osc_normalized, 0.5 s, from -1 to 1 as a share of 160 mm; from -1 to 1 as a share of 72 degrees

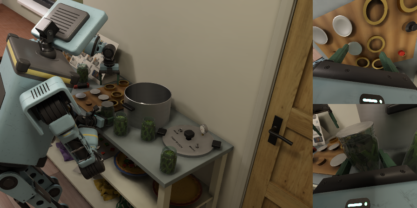R 414 132 46, 86 48 -20, 48 -88 -2, 75. L 519 398 105, 1 -1 -100, 95 -30 1, 92. Base. Camera -151 -1441 1082, 42 76 -49, 89 -44 7

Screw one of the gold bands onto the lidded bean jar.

[0.000, 0.000, 0.000, 0.000, 0.000, 0.000, -0.25, 0.215, 0.536, -0.211, 0.006, -0.001, 0.000, -0.67, 0.000, 0.000, 0.000]
